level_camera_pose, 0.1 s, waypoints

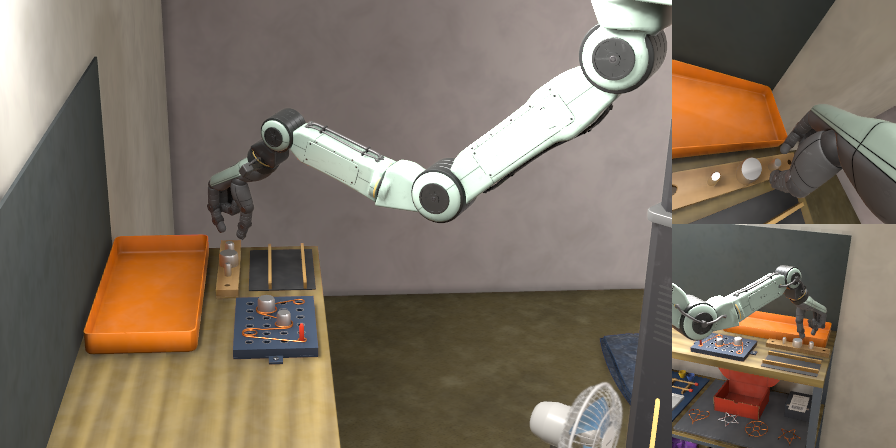R -212 831 2065, -2 100 2, -79 -2 61, 18, tips 19 30 149, 20 82 150, 8 52 89, -13 48 80. Base. Camera 915, 0 37 93, 100 0 0
R447708766498600502421498561018t500500500i500500500m500500500r500500500 B500500500

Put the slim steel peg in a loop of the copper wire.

R445711770497600502421496561017i500499500m500500498
